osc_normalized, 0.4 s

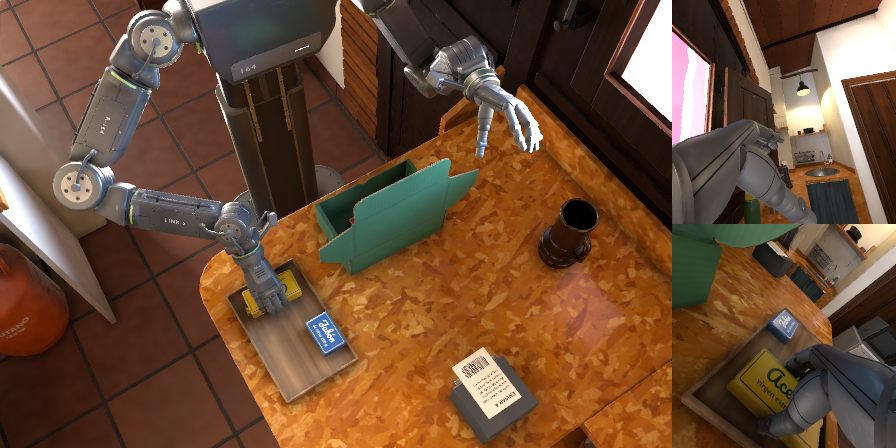R 469 -190 23, 0 0 -100, 99 11 0, 53, tips 14 4 105, 17 70 105, 3 70 105, -10 69 102, -23 68 91. L 555 240 396, 81 -38 -44, -57 -37 -73, 81, tips 13 10 103, 18 -89 104, 3 -90 105, -11 -90 102, -24 -88 86. Base. Camera 1011 -230 1307, -44 16 -89, 42 91 -5

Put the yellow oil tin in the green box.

[-0.101, 0.156, 0.297, 0.002, 0.004, 0.277, 0.05, 0.000, 0.000, 0.000, 0.000, 0.000, 0.000, 0.000, 0.000, 0.000, 0.000, 0.000, 0.000, 0.000, 0.000, 0.000, 0.000, 0.000, 0.000, 0.000, 0.000, 0.000, -1.00, 0.000, 0.000, 0.000, 0.000, 0.000, 0.000, 0.000, 0.000, 0.000, 0.000, 0.000, 0.000, 0.000, 0.000, 0.000, 0.000, 0.000, 0.000]
